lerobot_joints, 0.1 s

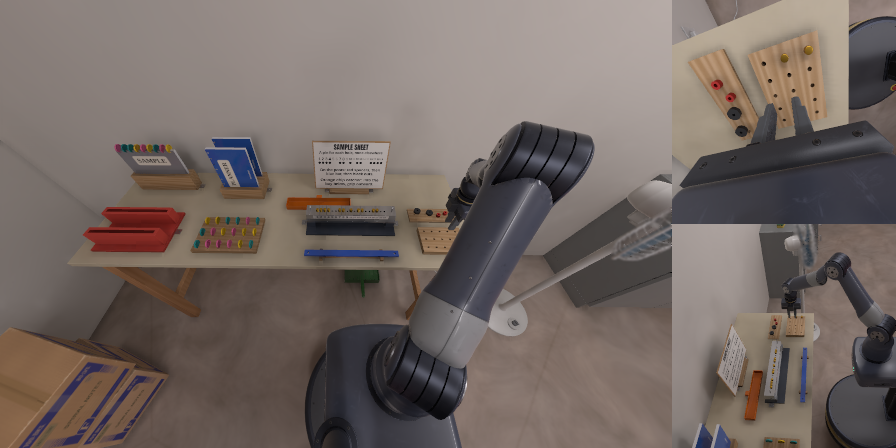R joints 30 48 75 0 58 -119, 509 -256 96, -1 0 -100, -100 1 1, 24. Torso joints 505. Base. Head 0 52. Camera 16 153 723, 62 0 -79, 0 -100 0
{"j1.pos": 29.8, "j2.pos": 48.0, "j3.pos": 74.6, "j4.pos": 0.1, "j5.pos": 57.8, "j6.pos": -119.2, "grip.pos": 22, "t1.pos": 504.7, "forward.pos": 0.0, "left.pos": 0.0, "turn_left.pos": 0.0, "pan.pos": -0.1, "tilt.pos": 52.0}

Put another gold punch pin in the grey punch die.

{"j1.pos": 34.2, "j2.pos": 50.2, "j3.pos": 72.2, "j4.pos": -0.2, "j5.pos": 57.8, "j6.pos": -123.5, "grip.pos": 22, "t1.pos": 504.6, "forward.pos": 0.0, "left.pos": 0.0, "turn_left.pos": 0.0, "pan.pos": -0.2, "tilt.pos": 52.0}
